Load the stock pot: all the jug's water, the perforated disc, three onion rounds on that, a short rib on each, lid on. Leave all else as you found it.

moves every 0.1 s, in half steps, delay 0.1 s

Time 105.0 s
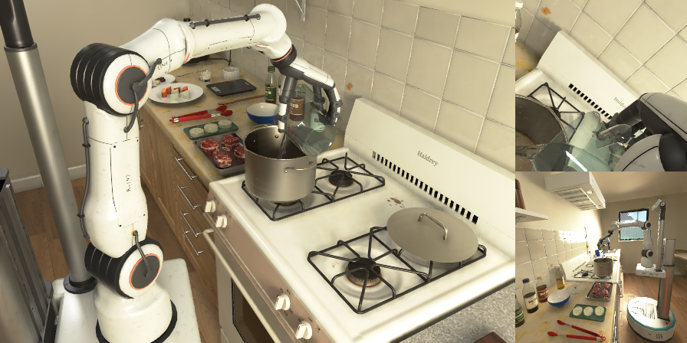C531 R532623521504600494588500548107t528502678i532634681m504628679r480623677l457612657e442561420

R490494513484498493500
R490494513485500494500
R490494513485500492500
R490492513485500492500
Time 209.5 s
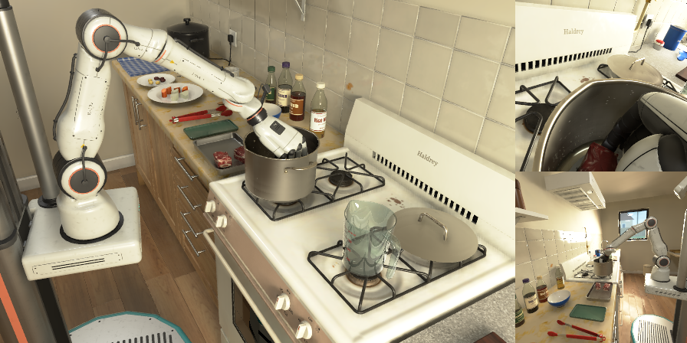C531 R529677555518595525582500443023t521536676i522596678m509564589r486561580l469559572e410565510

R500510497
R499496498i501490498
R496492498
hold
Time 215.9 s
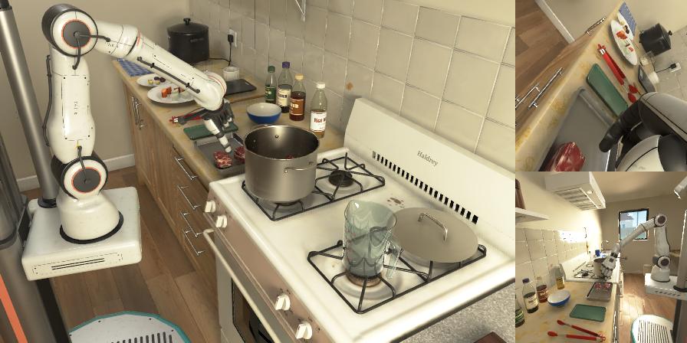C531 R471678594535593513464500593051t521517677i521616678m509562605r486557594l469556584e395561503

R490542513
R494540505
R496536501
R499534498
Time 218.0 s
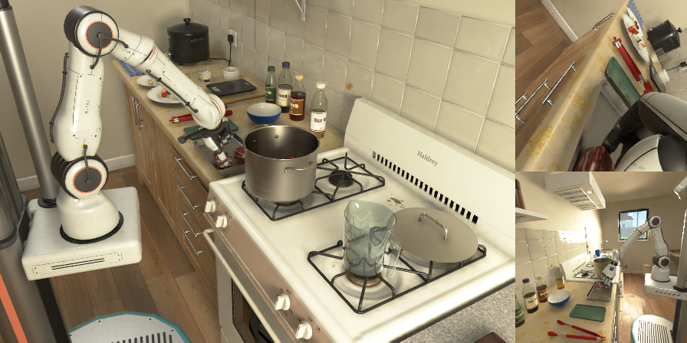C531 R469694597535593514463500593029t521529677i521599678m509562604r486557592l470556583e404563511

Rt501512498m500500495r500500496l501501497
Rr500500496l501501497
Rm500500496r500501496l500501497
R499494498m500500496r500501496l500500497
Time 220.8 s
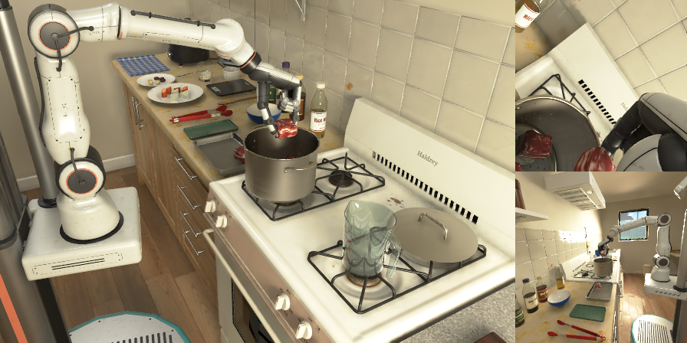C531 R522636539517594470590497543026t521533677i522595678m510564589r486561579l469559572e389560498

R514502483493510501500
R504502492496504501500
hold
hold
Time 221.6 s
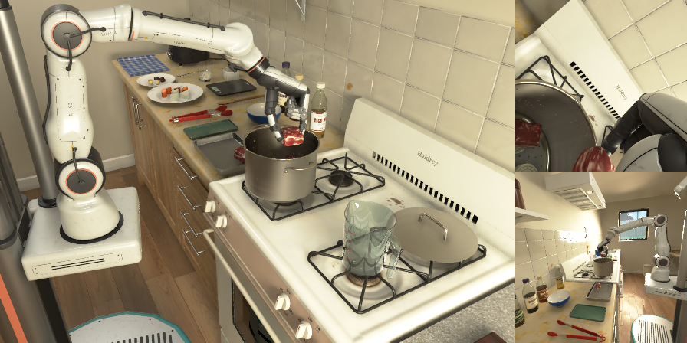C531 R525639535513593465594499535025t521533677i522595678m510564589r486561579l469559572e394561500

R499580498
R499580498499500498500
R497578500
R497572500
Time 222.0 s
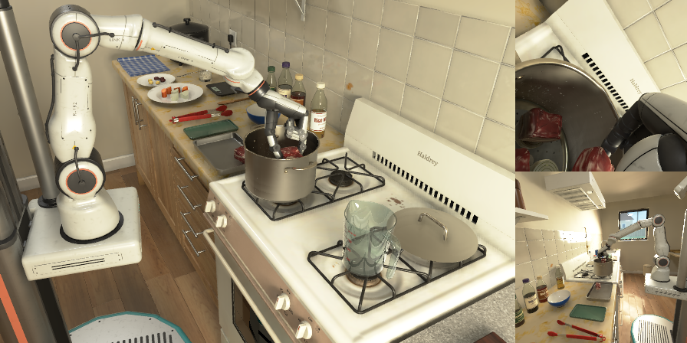C531 R525657535513593465594500535025t521533677i522595678m510564589r486561579l469559572e398561502

R499560498
R497548497
R497538497
R497530497
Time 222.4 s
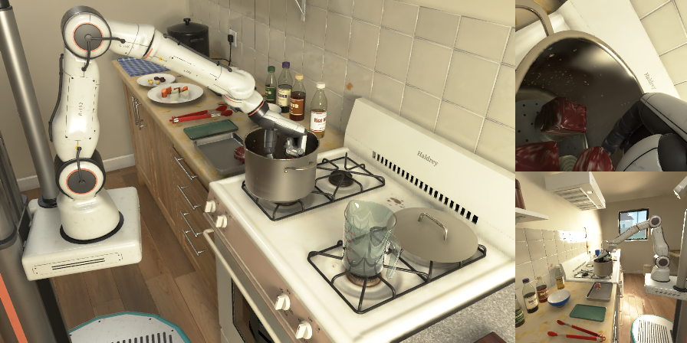C531 R525670535513592464594500535025t521533677i522595678m510564589r486561579l469559572e404562504

R499512498
R499502498500500500500
hold
hold
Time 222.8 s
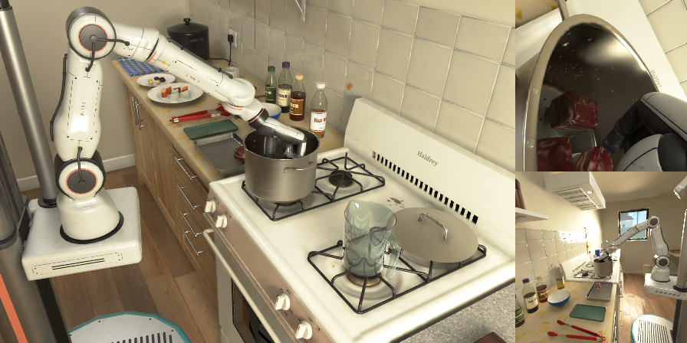C531 R525676535514592464594500535025t521533677i522595678m510564589r486561579l469559572e405563505

R497500500
R497504500
R497508497
R497508497
R499508498
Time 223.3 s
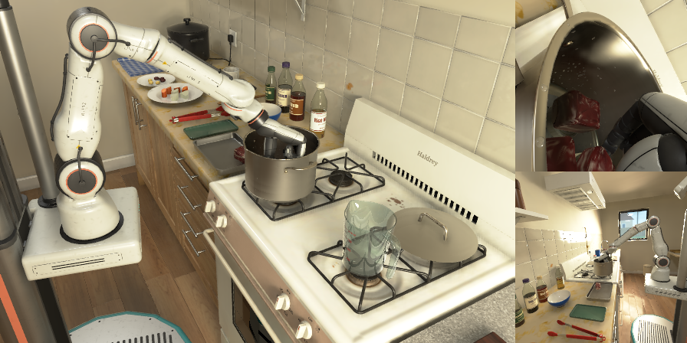C531 R525677535513592464594500535025t521533677i522595678m510564589r486561579l469559572e406563505

R499496498
hold
hold
hold
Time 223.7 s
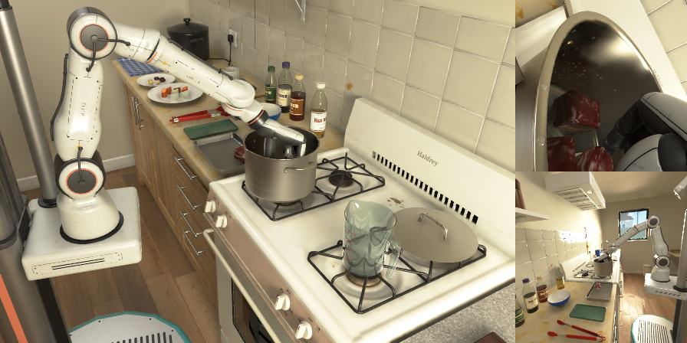C531 R525677535514592464594500535025t521533677i522595678m510564589r486561579l469559572e406563505

hold
hold
Rt501508498i501492498m500500501r500500501l500500501
Rt501500500i500502500m500498507r500497504l501499505
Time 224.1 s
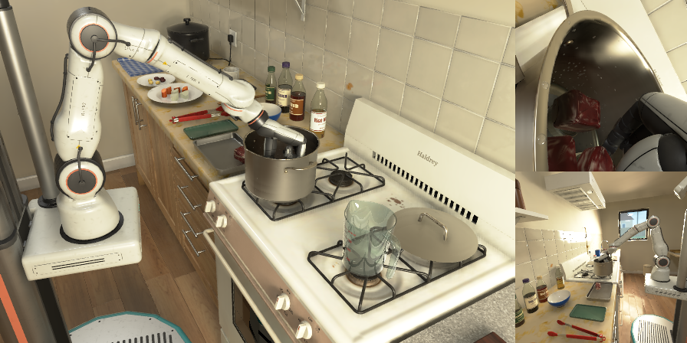C531 R525677535514592464594500535025t521533677i522595678m510564589r486561579l469559572e406563505

Rt500491500i500513500m499501510r500499507l501497510
Rt500489500i500515500m499499513r500498507l500498507
Rt500490500i500513500m500499510r500499505l500499503
Rt500495500i500506500m500498506r500500503l500500502
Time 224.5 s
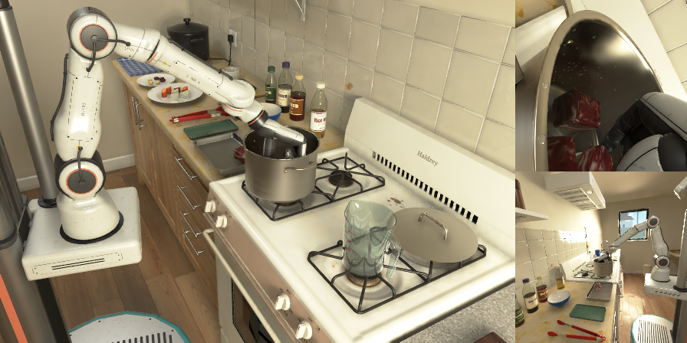C531 R525677535514592464594500535036t521527677i521605678m509564597r486559586l470557579e406563505

Rt500499500i500501500r500500503l501500502
Rr500500503l501500502
Ri500499500r500500503l501500502
Rr500499502l500499502
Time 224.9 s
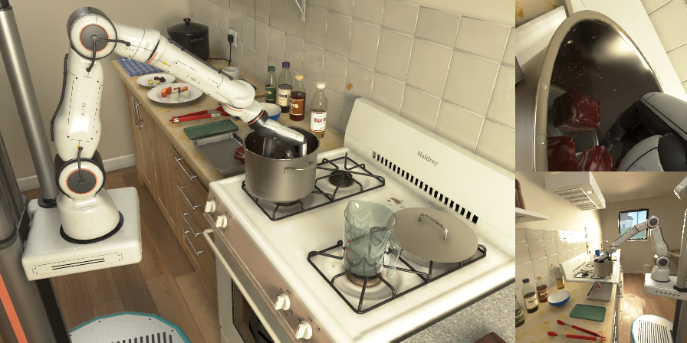C531 R525677535514592464594500535045t521520677i521613678m509562605r486558591l470556583e406563505

Rr500499502
hold
R499488498l501500500
R499470498
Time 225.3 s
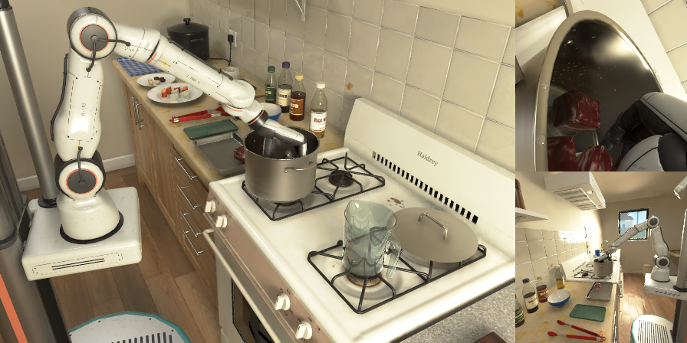C531 R525677535514592464594500535045t521521677i521613678m509562605r486557593l469555585e406563505

R499450498
R497432500
R499418498501500502500
R499408498
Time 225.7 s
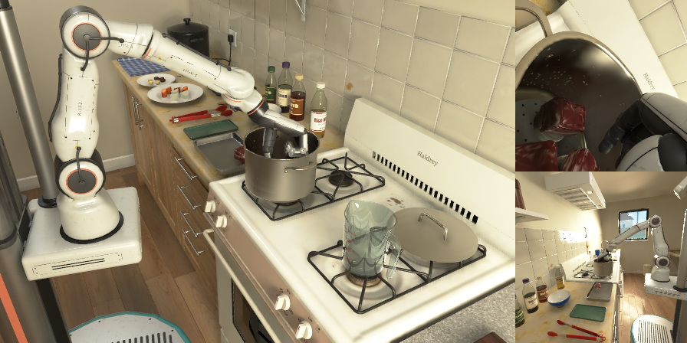C531 R525667535514592464594499535045t521521677i521612678m509562605r486557594l470555585e402562503

R499404498
R500404500
R500412500
R499422498
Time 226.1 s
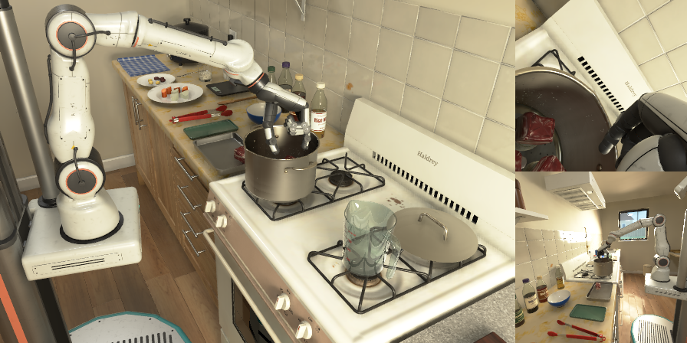C531 R525649535514593465594500535045t521521677i521612678m509562605r486557594l470555585e395561500

R499438498
R500454497
R500472497
hold
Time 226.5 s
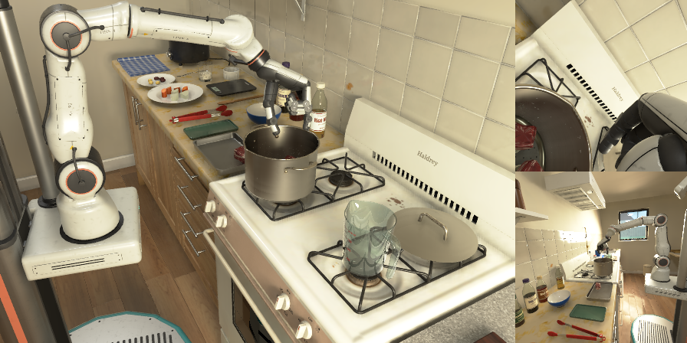C531 R525633535513593465594500535045t521521677i521612678m509562605r486557594l470555585e393560499

hold
hold
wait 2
Rt500496501i501505501m500500506
Rt500485502i504517502m499505529
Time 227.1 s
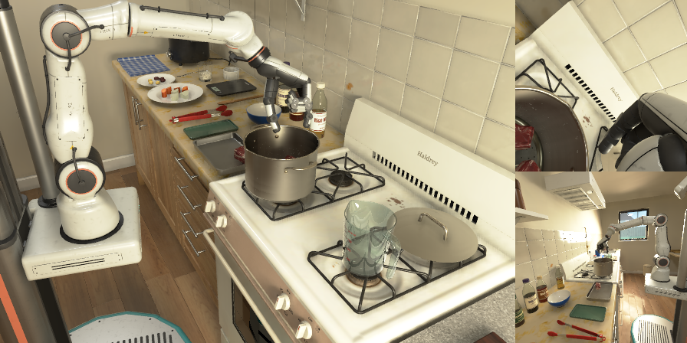C531 R525632535513593465594500535045t521521677i521612678m509562605r486557594l470555585e393560499

Rt500477501i507528500m498535559
Rt501475499i508527498m499567560
Rt500479497i508514498m502578537
Ri505508498m502544511
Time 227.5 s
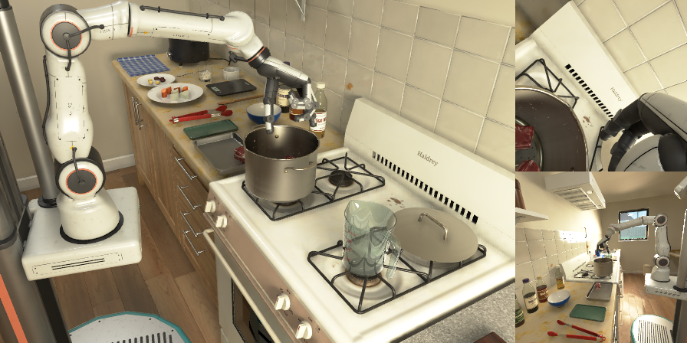C531 R525632535513593465594500535100t521497678i528641679m506596667r486557594l470555585e393560499

Rm501524501
hold
hold
R510496499506498498500t500502501i500493502m500496500
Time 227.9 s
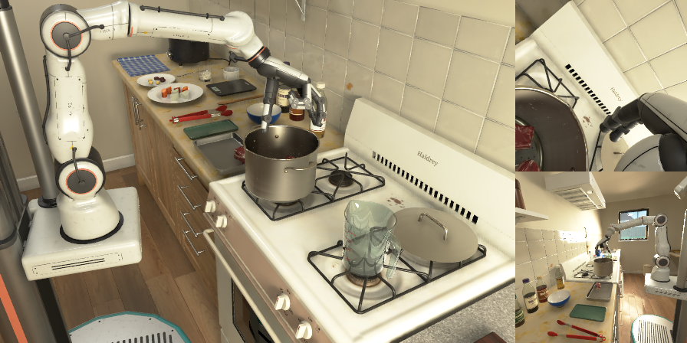C531 R525632535513593465594500535136t521485675i533649677m509648678r486557594l470555585e393560499

R523496502512494495500t500507501i500487501m500490500
R537496503519492495500t500512501i500485501m500489500
R545494504523490494500t500513501i501490500m500489500
R554492505526490491500i501490500m500488500
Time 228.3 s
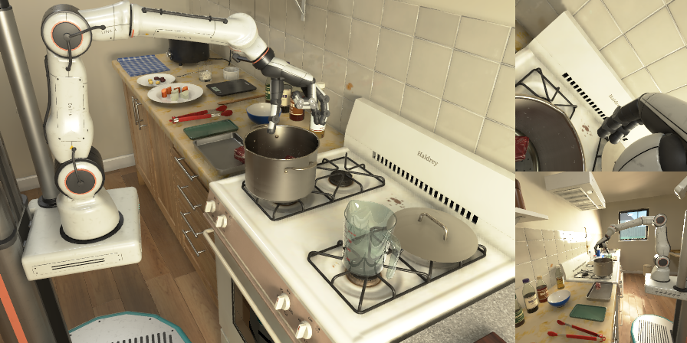C531 R530631536516595473592495538125t521491676i533635678m509639678r486557594l470555585e395561500

R556492505529488488500i500489500m500488500
R556494505529488488500t500503498i500490500m500488500
R555494504528490490500t500509500i500489500m500488500
R554492505528490490500t500511500i500489500m500488500
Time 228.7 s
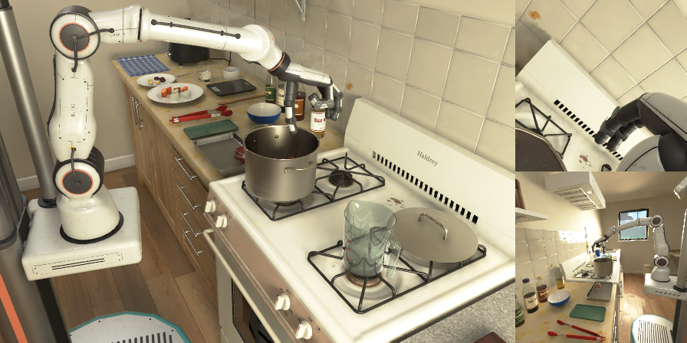C531 R543630539524597493588482544101t521501677i534622678m508624678r486557594l470555585e401561500

R547494503525490489500t500511500i500489500m500488500
R541494502521492491500t500510500i500488500m500488500
R533496502518494493500t500510500i500487500m500488500
R521496500513496494500t500510500i500487500m501488500
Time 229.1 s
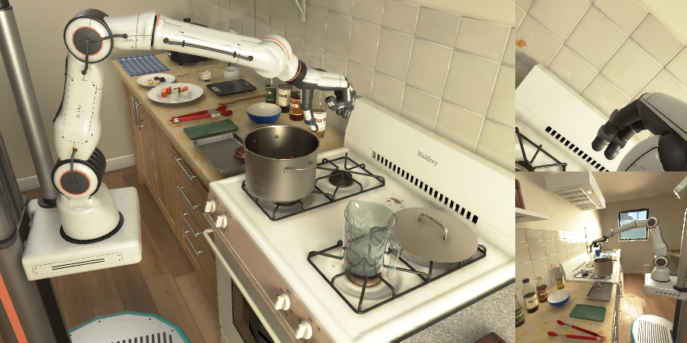C531 R554629541529595512583469546072t521515677i534608678m508608678r486557594l470555585e409563499

R508496501t500511500i500487500m501487500
Rt500511500i500493500m500494500
Rt500512500i500495500m500494500
Rt500512500
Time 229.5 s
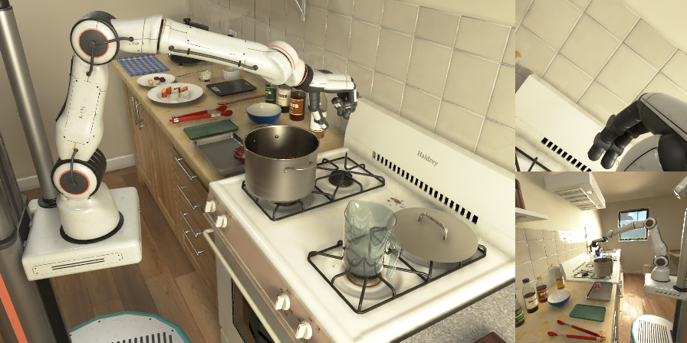C531 R557629542531593517581464546043t521528677i534592678m509594678r486557594l470555585e411564499

Rt500503500m500498500
Rt501507498i499496498m500495498r500500499l500500499
Rt500504500i500500499m500499500r499500500l500501500 B500499500
Rt500506499i500499499m500498499l500500499 B502494500
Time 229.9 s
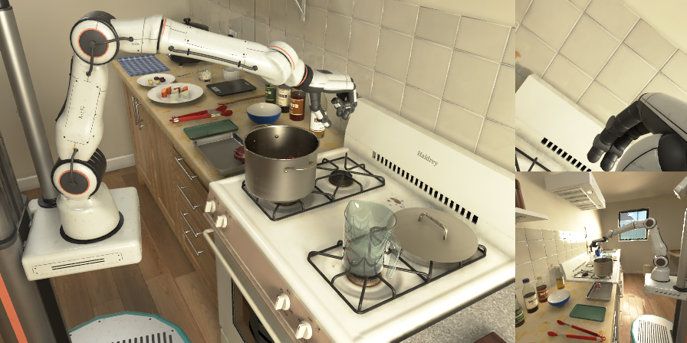C531 R557629542531593517581464546030t521538677i534589678m509590678r486557593l470555584e411564499

Rt501512497i499496499m499495498r500500497l500501497 B505484500
Rt500501500i500501501m500501500r500500501l500500501 B509472500
Rt500503500i500501500m499500500r501500500l501500500 B512461500
Rt499495502i501504501m500504502r500500502l501499502 B514453500
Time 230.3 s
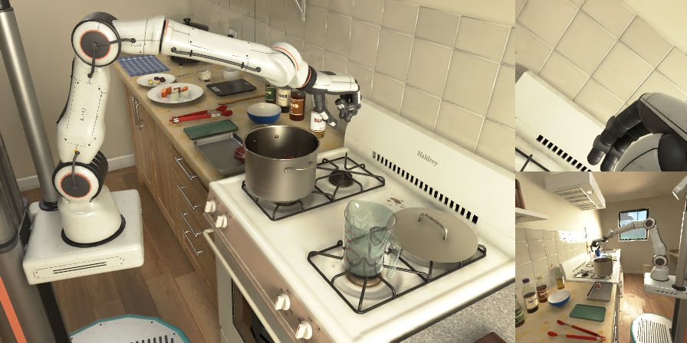C531 R560629536532593517581464546017t522548675i533586677m509586676r486557592l469556583e415564493

B516447500
B518443500
B519440500
B519439500
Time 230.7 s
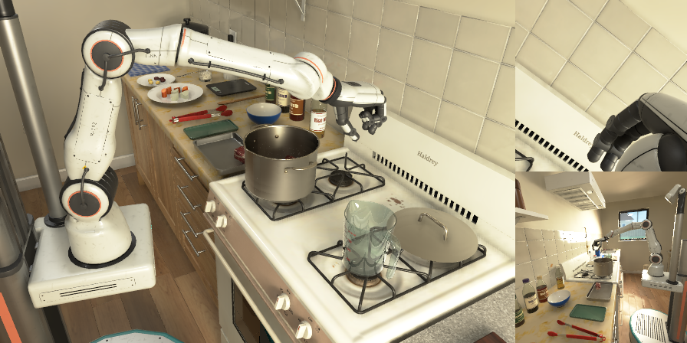C531 R573629516531593517581464546025t521543677i534590678m509590678r486557594l470555585e427564473

B519439500
B518442500
B516448500
B514455500
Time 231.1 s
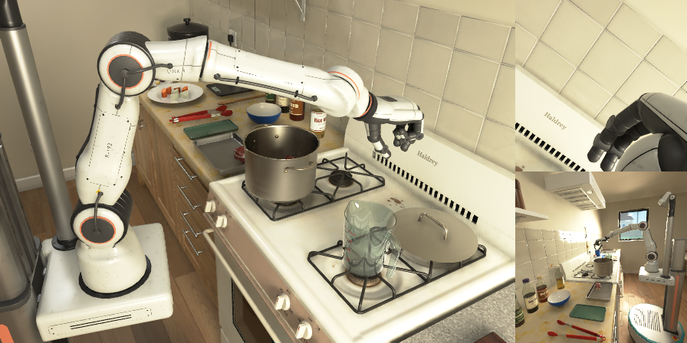C531 R588629492531593517581464546025t521543677i534590678m509590678r486557594l470555585e442564449

B512463500
B509472500
B505483500
hold
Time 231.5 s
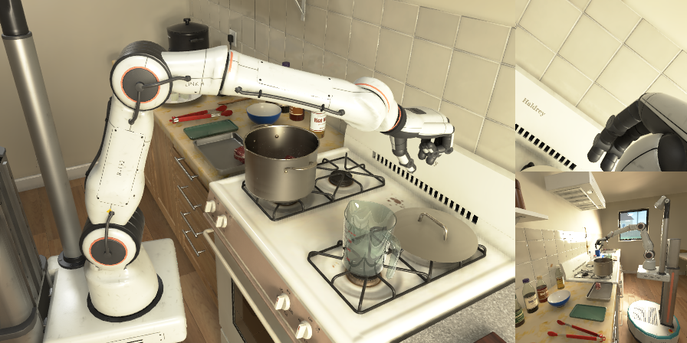C531 R598629477531593518581464546025t521543677i534590678m509590678r486557594l470555585e452564434

hold
hold
hold
hold
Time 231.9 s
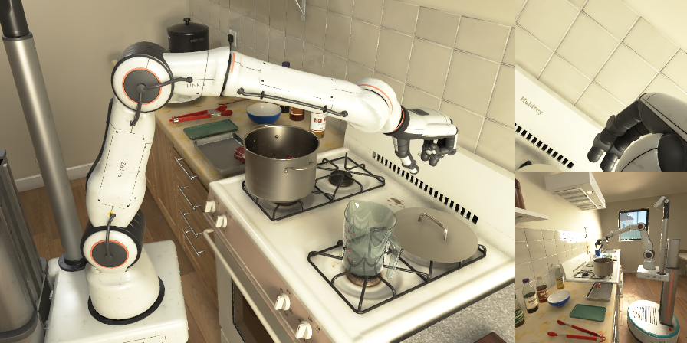C531 R598629476531593518581464546025t521543677i534590678m509590678r486557594l470555585e452564433

hold
hold
R504512502
R511530504
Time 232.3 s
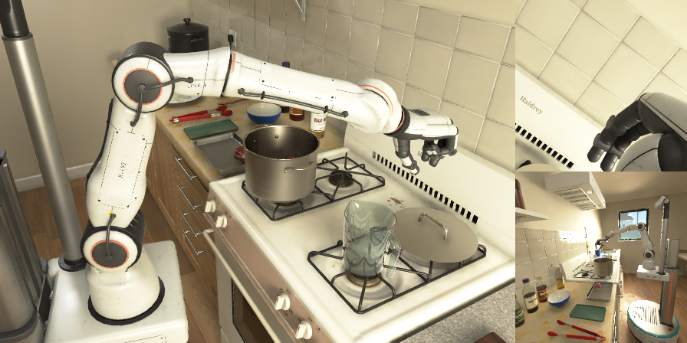C531 R598629476531593517581464546025t521543677i534590678m509590678r486557594l470555585e452564433

R519548507
R523556509
R526562509
R523562509
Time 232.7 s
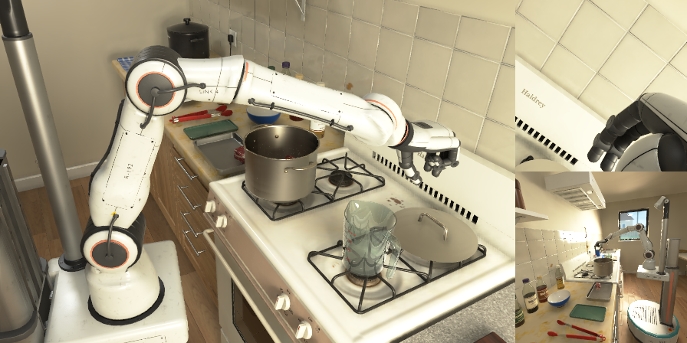C531 R603639477531594517582465546025t521543677i534590678m509590678r486557594l470555585e458566434

R523558509
R520550509
R515540506
R508526504
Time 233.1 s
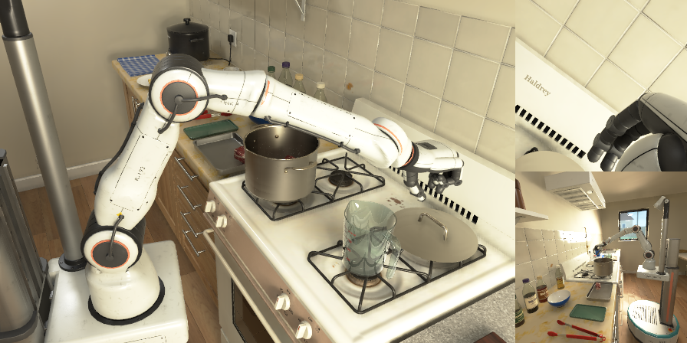C531 R608652480531594517582465546025t521543677i534590678m509590678r486557594l470555585e467570435

R504510502
hold
hold
hold
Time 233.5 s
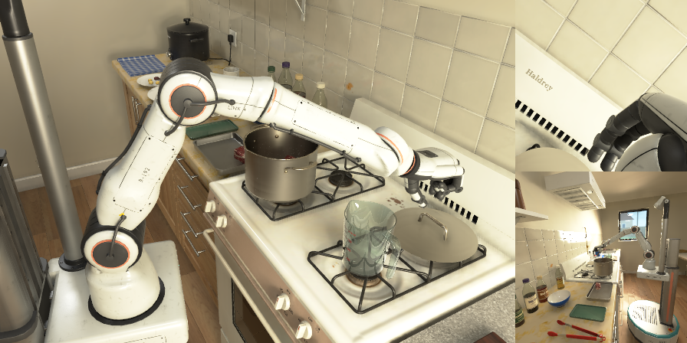C531 R610656480531593517582464546025t521543677i534590678m509590678r486557594l470555585e469571436

hold
R507514502500502500500
R515534506500504500500
R522548508500504500500
R523550509502504499500
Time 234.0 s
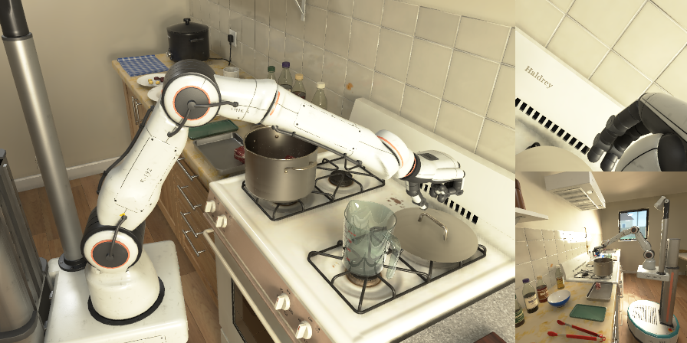C531 R612660481531594517582465545025t521543677i534590678m509590678r486557594l470555585e472573436

R522548508500506497500
R519546507
R516538507
R512534505
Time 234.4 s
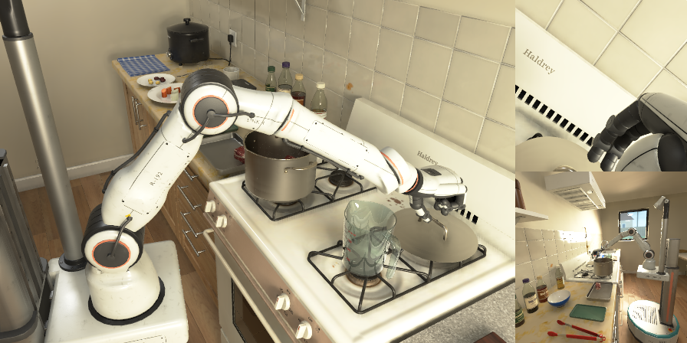C531 R617671483532593516583464542025t521543677i534590678m509590678r486557594l470555585e479578438

R509530505500502500500
R508524504
R504512502
hold
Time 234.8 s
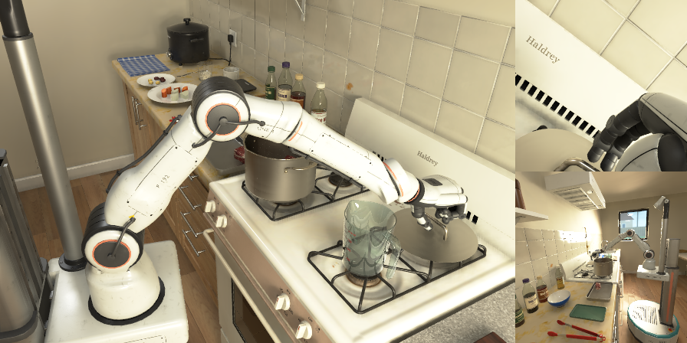C531 R620679484532594515584465541025t521543677i534590678m509590678r486557594l470555585e484582440

R499500498
hold
Rt500503500i500498500m500497500
Rt500505500i500495500m500495500
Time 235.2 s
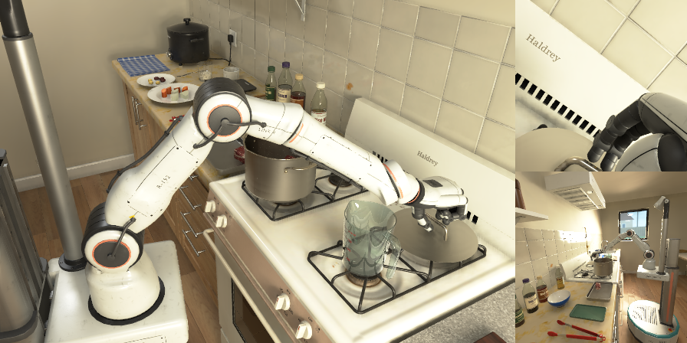C531 R620679484532593516584464541025t521544676i534590678m509590678r486557594l470555585e484582440

Rt500505500m500494500
Rt500504500i500495500m500494500
Rt500504500i500495500m500494500
Rt500504500i500495500m500494500
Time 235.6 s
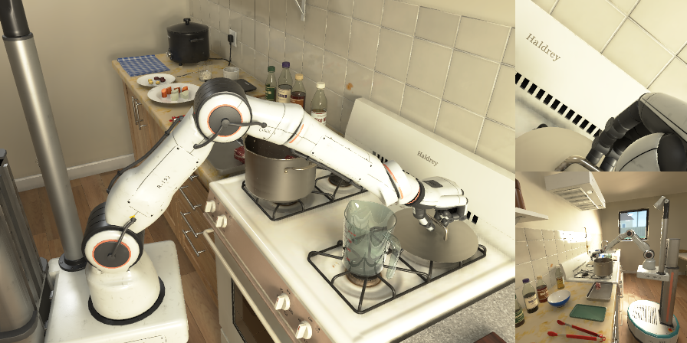C531 R620679484532593516584464541014t522549676i534585678m509583678r486557594l470555585e484582440

Rt500504500i500495500m500494500
Rt500504500i500495500m500494500
Rt499504500i500495500
Rt499500500m500499499
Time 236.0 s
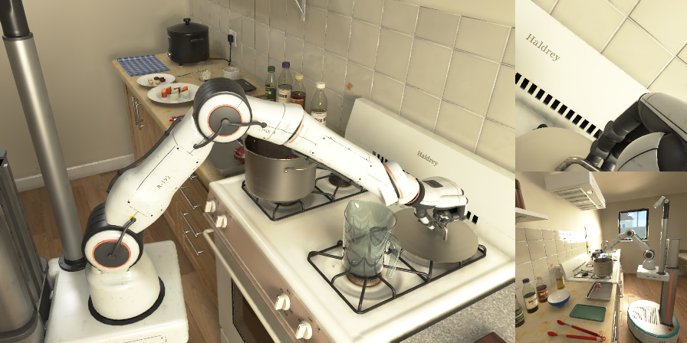C531 R620679484532593516584464541001t522554677i534578678m509575678r486557594l470555585e484582440

Rt500505498i499498499m500498498r500500499l500500499
Rt501514495i498495497m500494496r500500496l500501497
R499494498t502522492i498492496m499490495l501500496
R497474500t502522491i498492496m499490495r500500496l501501496
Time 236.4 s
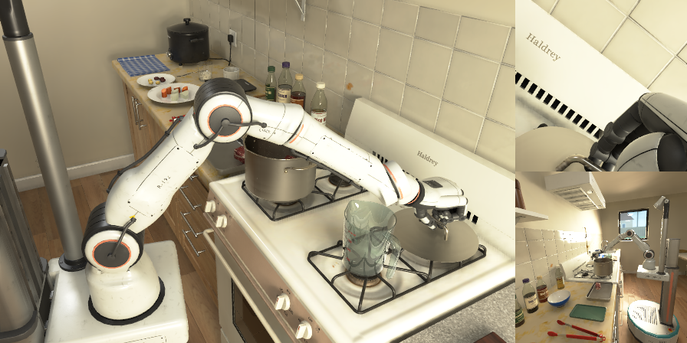C531 R620680484532594516584465541000t521557676i533574677m509572677r486557591l470556582e484582440

R496452501t502520492i498492497r500500496l501501496
R491430502i498491497r500500496
R485414507500498500500r500501496l501501497
R474400516r500501496l500501497
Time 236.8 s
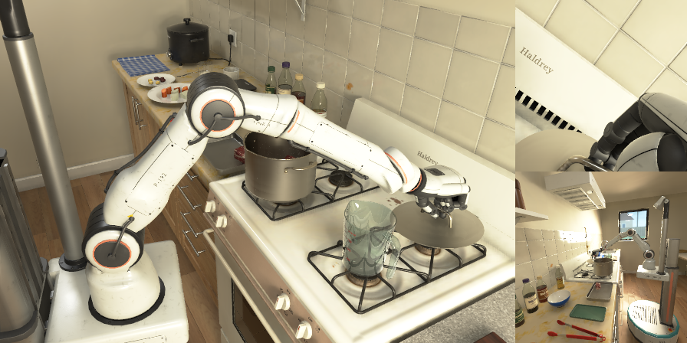C531 R619669485532593516584464541000t521559675i533573677m508571676r486557586l470557578e481579439

R465394524500498500500r500501496l500501497
R459392529500498500500r499501496l500501497
R452392533500496500500l500501497
R440398537500494500500r499502498
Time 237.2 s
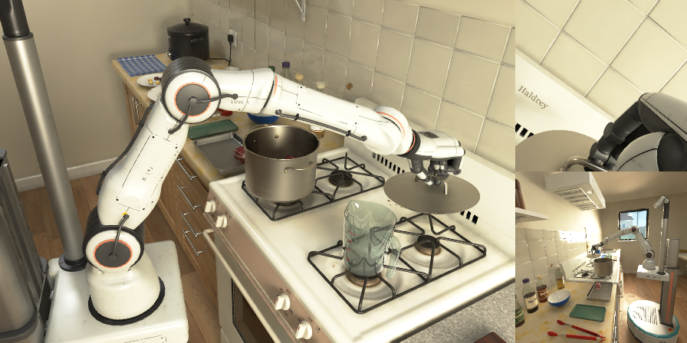C531 R612646491533593517583463543000t521559675i533573677m508571676r486558581l469558574e470572439

R426410539500494503500l500501499
R410434542500494503500t502518493r500502499
R398452543500492500500r500502499
R390474543500490500500
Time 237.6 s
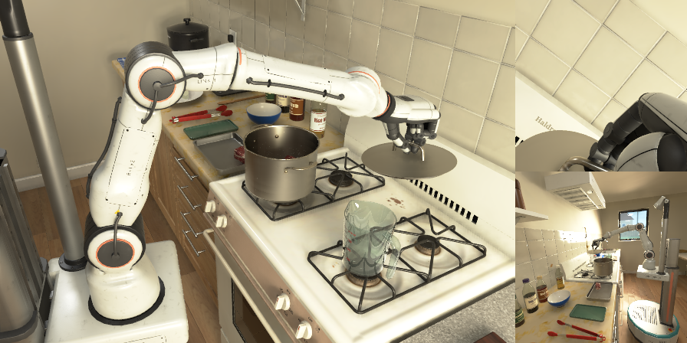C531 R595629500532593518581463546000t521559675i533573677m508571676r486560580l469560572e455565438

R386488541500490503500
R384500539500490503500
R383504541500490503500
R383506541500490503500
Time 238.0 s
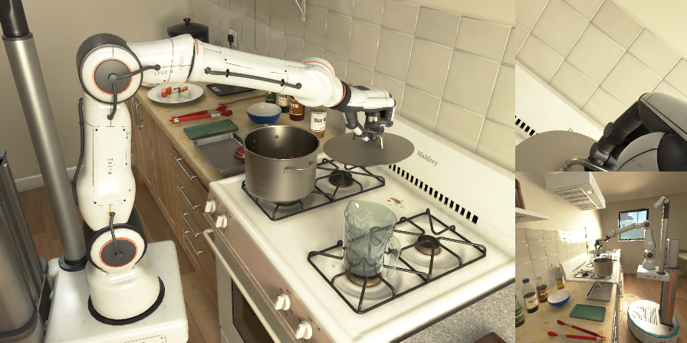C531 R570627510532593520577463551000t521559675i533573677m508571676r486561579l469560572e437561434

R383506541500490503500
R384504539500490503500
R383504538500490503500
R386504538500492503500
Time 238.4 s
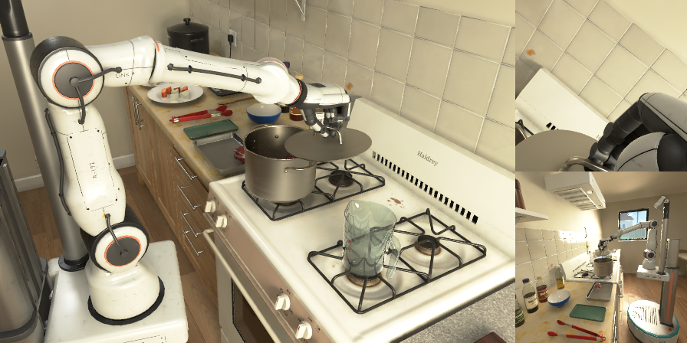C531 R545629519530593522574462556000t521559675i533573677m508571676r486561579l469560572e422560427

R390504537500492503500
R405504533500492503500i498491496
R419504528500492503500
R441502523
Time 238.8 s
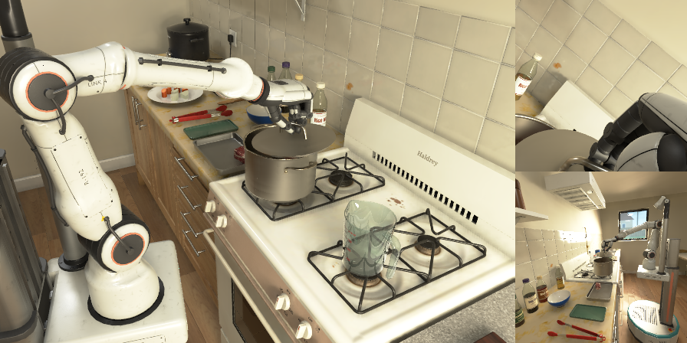C531 R523630526529593524571462560000t521559675i533573677m508571676r486561579l469560572e413562417

R460502515500496503500
R480500507
hold
hold
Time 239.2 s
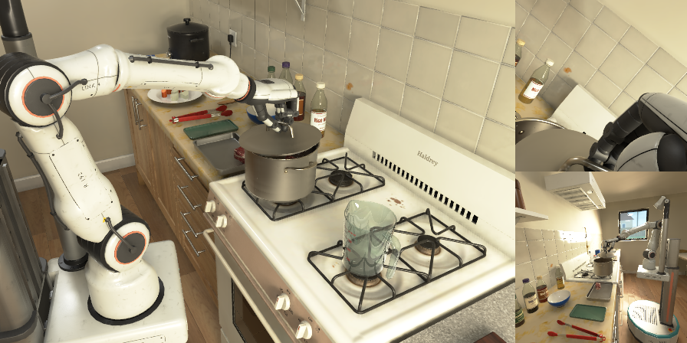C531 R516630529528593524570463561000t521559675i533572676m508571676r486561579l469560572e411563413

hold
hold
hold
R501500517503500503500
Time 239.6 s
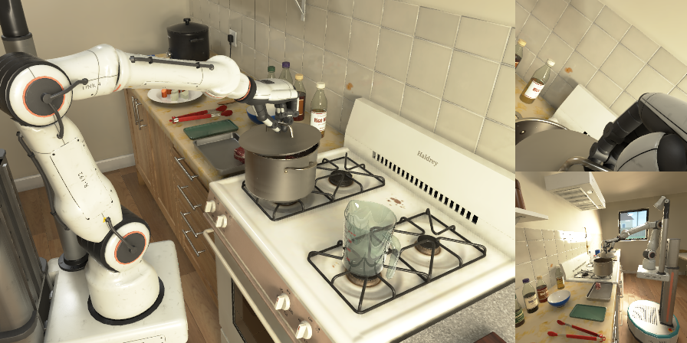C531 R516631530528593524570463562000t521559675i533572676m508571676r486561579l469560572e412563414

R505502537505500506500
R508504550506500508500
R510504552506500508500
R508508548506500508500
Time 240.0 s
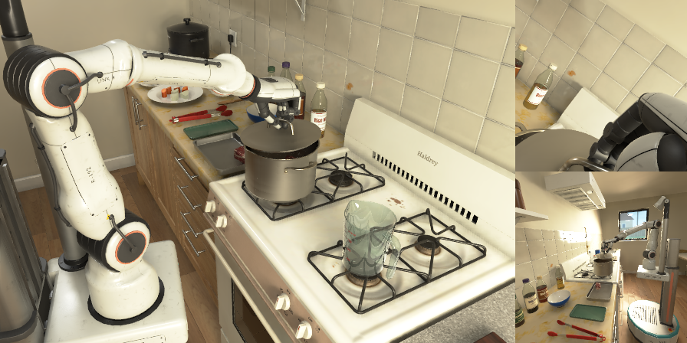C531 R517632539523593527571465561000t521559675i533572676m508571676r486561579l469560572e416561418

R508514540507500505500
R504520523t502517494
R499522508503500500500
R497514497
